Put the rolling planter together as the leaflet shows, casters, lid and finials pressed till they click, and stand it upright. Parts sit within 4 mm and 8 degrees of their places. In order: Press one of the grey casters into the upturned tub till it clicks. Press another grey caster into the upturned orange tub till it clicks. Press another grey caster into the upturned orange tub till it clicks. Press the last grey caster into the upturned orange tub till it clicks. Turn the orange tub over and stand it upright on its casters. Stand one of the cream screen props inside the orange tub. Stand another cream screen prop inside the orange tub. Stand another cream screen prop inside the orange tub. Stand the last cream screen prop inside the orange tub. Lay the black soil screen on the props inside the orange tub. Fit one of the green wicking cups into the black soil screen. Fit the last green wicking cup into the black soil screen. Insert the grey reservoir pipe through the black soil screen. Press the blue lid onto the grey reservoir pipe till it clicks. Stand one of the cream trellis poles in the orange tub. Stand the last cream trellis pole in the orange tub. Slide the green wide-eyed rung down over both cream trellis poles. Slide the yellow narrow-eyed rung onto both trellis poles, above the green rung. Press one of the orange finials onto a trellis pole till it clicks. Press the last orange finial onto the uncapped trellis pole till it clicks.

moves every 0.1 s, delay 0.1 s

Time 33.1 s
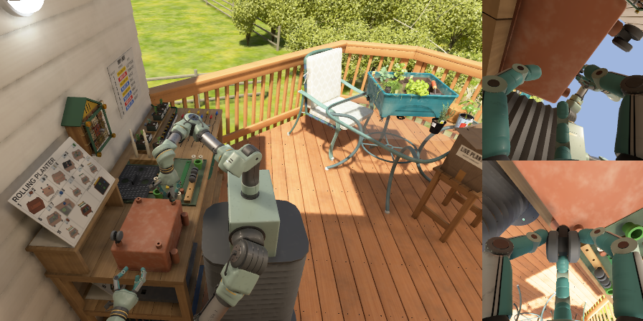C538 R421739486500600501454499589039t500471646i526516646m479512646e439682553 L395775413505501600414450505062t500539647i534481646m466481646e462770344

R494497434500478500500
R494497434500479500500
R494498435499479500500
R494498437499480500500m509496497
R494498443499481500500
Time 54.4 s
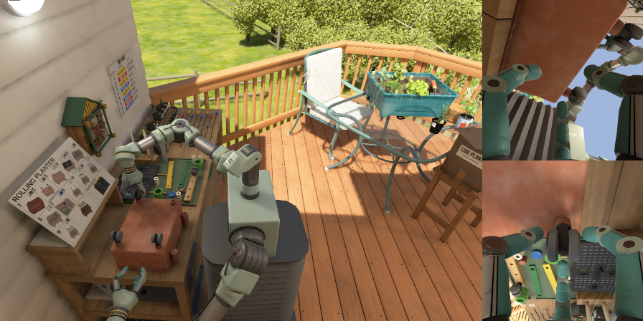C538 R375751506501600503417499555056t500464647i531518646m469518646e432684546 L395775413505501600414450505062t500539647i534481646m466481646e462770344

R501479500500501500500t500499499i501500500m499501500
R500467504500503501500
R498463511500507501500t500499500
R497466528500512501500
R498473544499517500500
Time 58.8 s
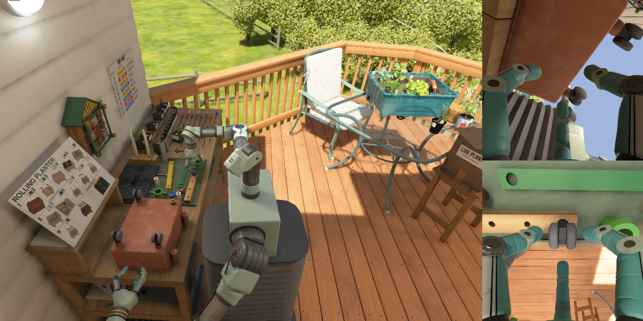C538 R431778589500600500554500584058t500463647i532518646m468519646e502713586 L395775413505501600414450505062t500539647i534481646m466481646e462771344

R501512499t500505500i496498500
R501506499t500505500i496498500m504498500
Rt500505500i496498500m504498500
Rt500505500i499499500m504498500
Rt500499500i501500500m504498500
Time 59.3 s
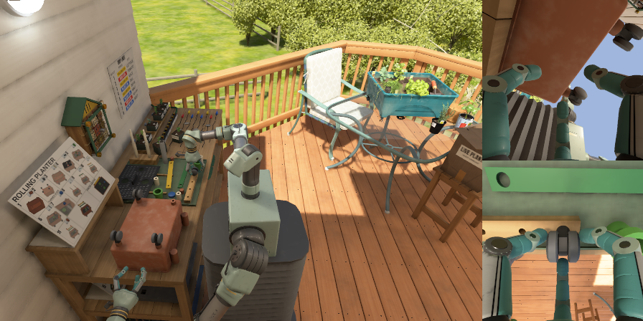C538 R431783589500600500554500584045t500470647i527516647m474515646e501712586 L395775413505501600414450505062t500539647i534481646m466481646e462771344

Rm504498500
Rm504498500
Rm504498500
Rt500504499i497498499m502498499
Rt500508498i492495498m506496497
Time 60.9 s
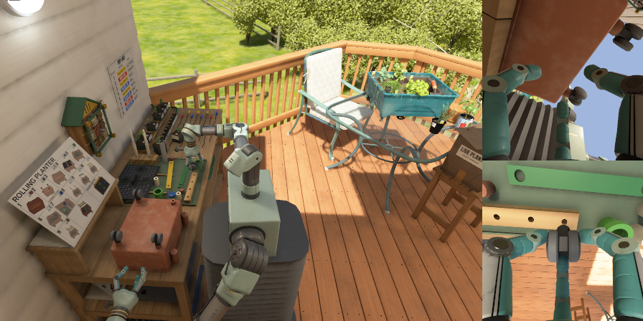C538 R431768587500600500543500591039t500471646i526516646m480512646e502711586 L395775413505501600414450505062t500539647i534481646m466481646e462771344

R494458454500471500500
R493465446500471500500
R492471441500471499500
R492476439500471499500m509496496
R493479437500471499500
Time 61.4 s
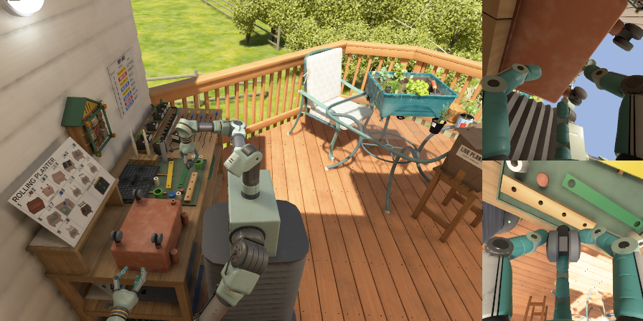C538 R429753569499600501506499600039t500471646i526516646m480512646e496707585 L395775413505501600414450505062t500539647i534481646m466481646e462771344

R493481436499471500500
R493482436499471500500e460479490
R492484436499471500500e457476488
R492484436500471500500
R492485436499471500500
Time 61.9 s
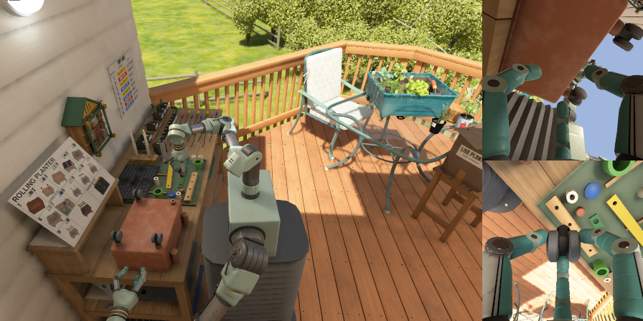C538 R424745539500600500458499591039t500471646i526516646m480512645e477697581 L395775413505501600414450505062t500539647i534481646m466481646e462771344

R492486437499472500500
R493487440499473500500
R494489445500476500500
R495490452499479500500
R496492462499483500500
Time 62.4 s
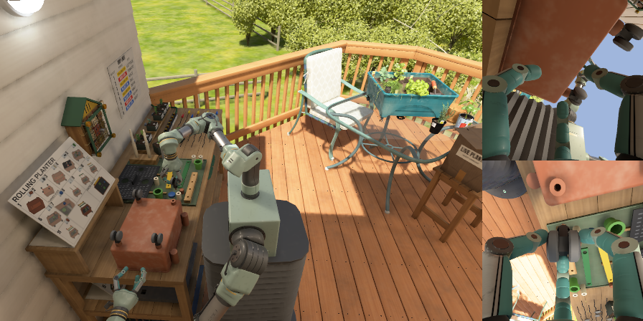C538 R421740515500600501428500570039t500471646i526516646m480512645e460689573 L395775413505501600414450505062t500539647i534481646m466481646e462771344

R497493471499487500500
R499495482500492500500
hold
R501498497m508496497
R501498499499499500500
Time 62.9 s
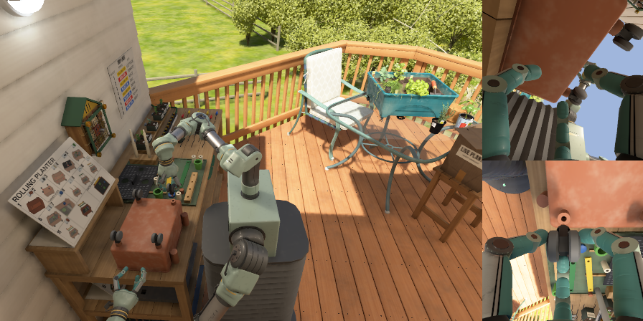C538 R419738503500600500417500555039t500471646i526516646m480512645e451686566 L395775413505501600414450505062t500539647i534481646m466481646e462771344

hold
hold
R501499500
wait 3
R501499500
hold
R501499500
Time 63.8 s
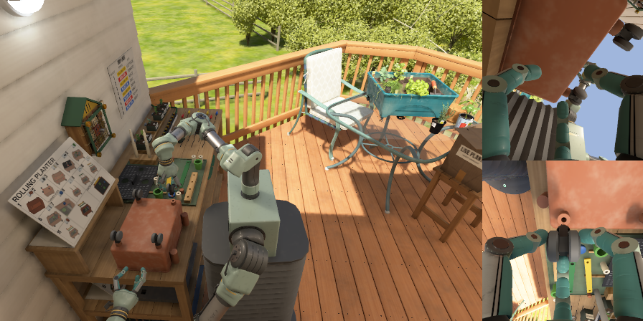C538 R419738503500600500416501555039t500471646i526516646m480512646e451686566 L395775413505501600414450505062t500539647i534481646m466481646e462771344

hold
R502499500
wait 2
R501506500501501500500
R500514500
R500518500501501501500
R501516499
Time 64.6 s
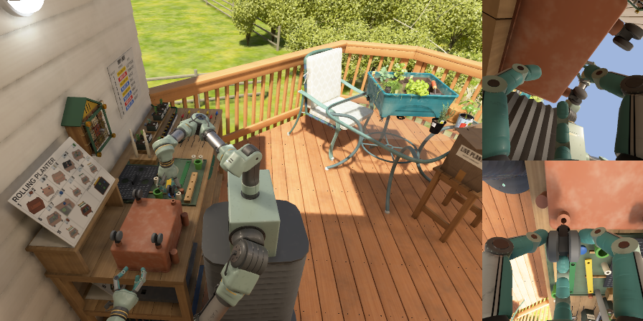C538 R419741503500600500417500555039t500471646i526516646m480512646e451687566 L395775413505501600414450505062t500539647i534481646m466481646e462771344

R501511500
R502508500
R502506500
R501504499
R501502499
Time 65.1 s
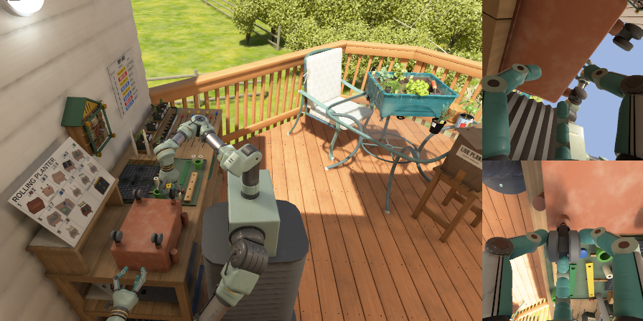C538 R419747503500600500417499556039t500472646i526516646m480512646e450690566 L395775413505501600414450505062t500539647i534481646m466481646e462771344

hold
hold
hold
R501503500t500512496i486491494m512494496
R501507500t500521490i474484486m523488487
R501510500t500530483i464478475m534481476
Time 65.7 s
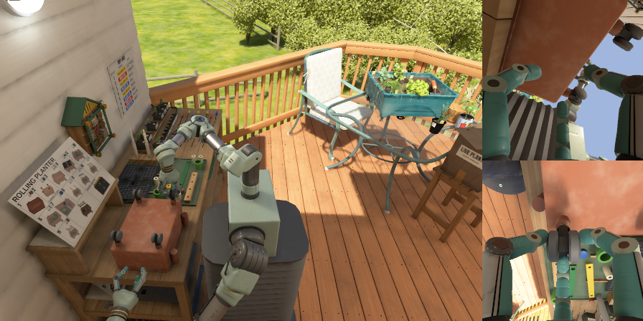C538 R419748503500600501417499556038t500472646i526516646m480512646e450691566 L395775413505501600414450505062t500539647i534481646m466481646e462771344

R501510500t500530484
R501509499i465477475
R501508498i465476475m532482477
R501510499m532482478
R500512499
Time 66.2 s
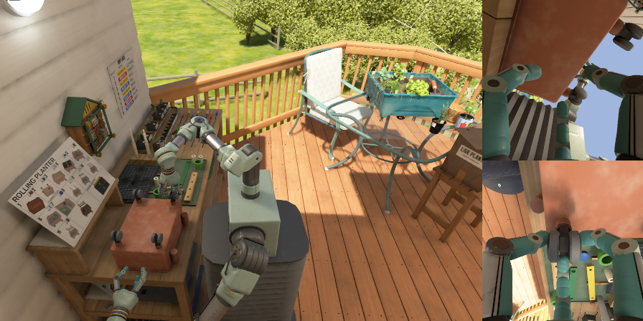C538 R419751504499600501417499556035t500474645i524517645m482512645e450692567 L395775413505501600414450505062t500539647i534481646m466481646e462770344

R500512499i465477477m532480476
R500512500
R500508500500500499500
R500503500
R500498500
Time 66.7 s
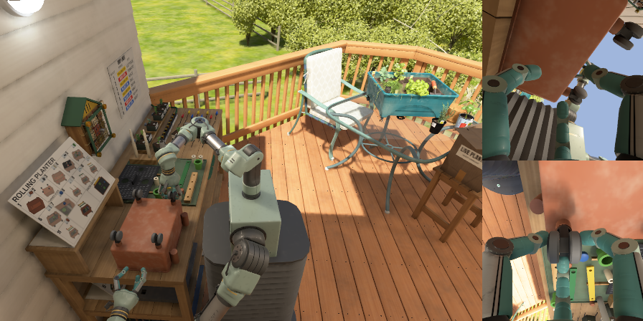C538 R419751503499600501417499556035t500474645i524517645m481511644e450693566 L395775413505501600414450505062t500539647i534481646m466481646e462770345

R501494500
R501494500
hold
hold
Rm530483478
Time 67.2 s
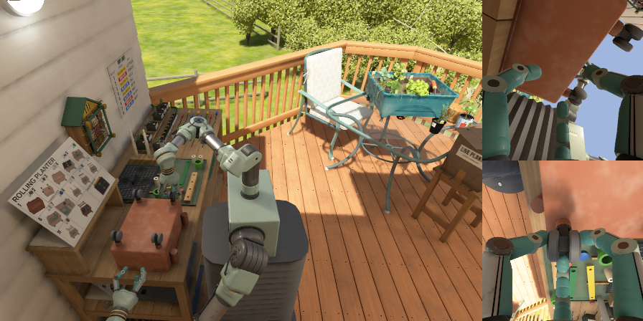C538 R419751504500600502417499556034t500473646i525516646m484509643e449692566 L395775413505501600414450505062t500539647i534481646m466481646e462771344

Rt500530484i464478475m528484481
hold
R501497499t500516493i480488490m515491492
R501499499t500499500i500499500m501500500
Rt500499500i501501500m499501500
R501500499t500498500i502501500m498501500
Rt500497500i502501500m496502501
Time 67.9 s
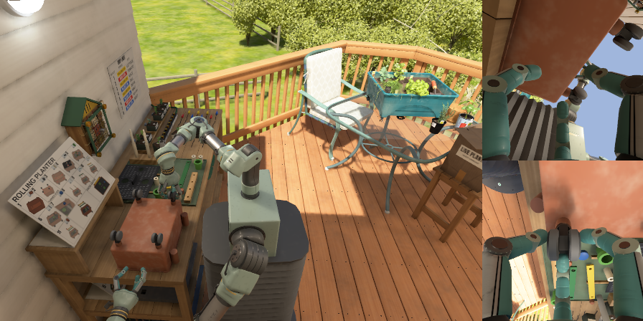C538 R419751503500600501417499556038t500471646i527518646m483510643e449692566 L395775413505501600414450505062t500539647i534481646m466481646e462771344

Rt500494500i505502500m490505502
Rt500494500i504501500m486508503
Rt500497500i502500500m485508503
R502498500t500504500i497497500m499501502
R502490500t500504500i496497500m502499501 L501498501
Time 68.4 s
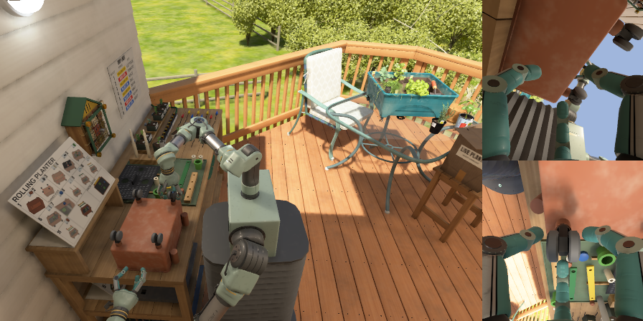C538 R419751503500600501417499556054t500466646i530518647m469518646e450692566 L395775413505501600414450505062t500539647i534481646m466481646e462771344

R502481500499501500500t500504500i496497500 L501498502
R501471500496503500500t500504500i499499500m504498500 L501498503
R500466502492506500500i501500500m504498500 L501498504
R495465508485510500500t500504501m504498500 L501498504
R489468515478514499500t500504501m504498500 L501499504
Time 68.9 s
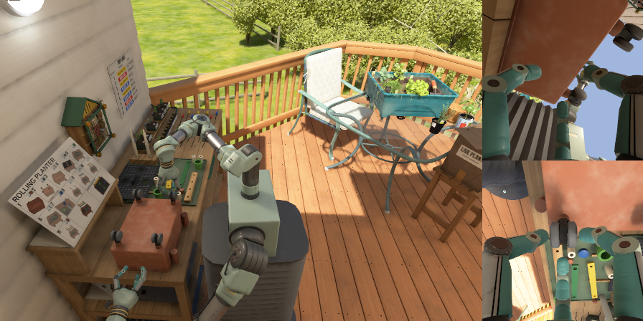C538 R419741504500600495420503559044t500472646i528516647m475515646e452690568 L395775414505501600414450505062t500539647i534481646m466481646e462771345

R481478523473518498500t500504500m504498500 L501499504
R475488529471519497500t500506500m504498500 L501499504
R472501532470519495500t500505500m504497500 L501498504
R473510531470518493500t500505500m504497500 L501498503
R476521528470518492500t500505500m504497500 L501499503
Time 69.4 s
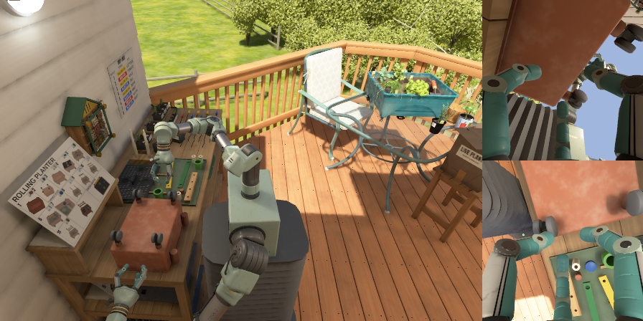C538 R408736515498587452440538571034t500480647i529517647m481511646e468699578 L395775416505501600414450505062t500539647i534481646m466481646e461771346

R480529523470517491500t500505500m504498500 L501499503
R485537518469516489500t500505500m504498500 L501499503
R490541513469514488500t500505500m504498500 L501498503
R494543509469513486500t500505500m504498500 L501498503501501500500
R496544506470512485500t500505500m504497500e489524495 L501498503
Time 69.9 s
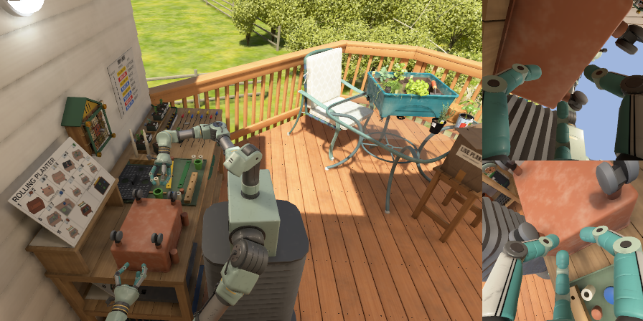C538 R401751521497557418466576555025t500488647i529517647m487508647e473709580 L395775418505501600414450505062t500539647i534481646m466481646e461771347

R498544503470510484500t500505500m504497500e482526491 L500499502
R498543502471508485500t500506500m504497500 L500499502
R499539501473506486500t500505500m505498500 L501499503
R500534500477505487500m505498500 L501499503
R501528500480504489500m505497500 L501498503
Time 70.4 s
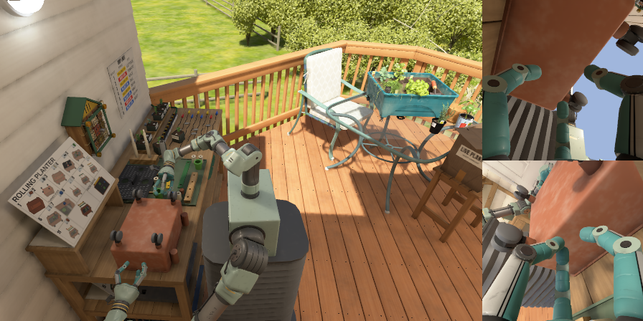C538 R400768522495520402491598520016t500494647i529517647m492505648e465722575 L394775419506500600414450505062t500539647i534481646m466481646e460771348

R501523499484502491500t500505498i495497499m505497497 L501498502
R501514499489501494500t500502499i497498500m504497499
Ri496498500
Ri496498500
Ri496498500m504497498 L502499500
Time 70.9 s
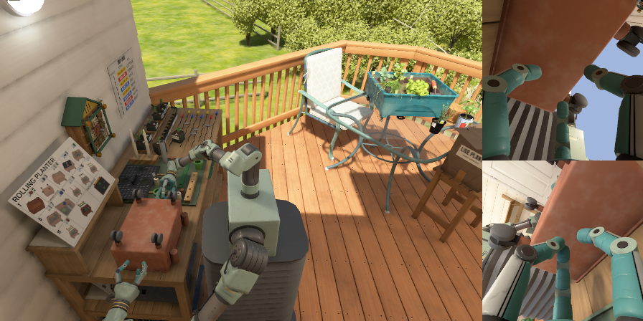C538 R400775523494505400500600505013t500494648i525514647m493505649e461731571 L394775420506500600414450505062t500539647i534481646m466481646e460771348

Ri496498500
Ri496498500
Ri496498500
Ri496498500
R501498498t500501499i496498500m503498498 L501498499
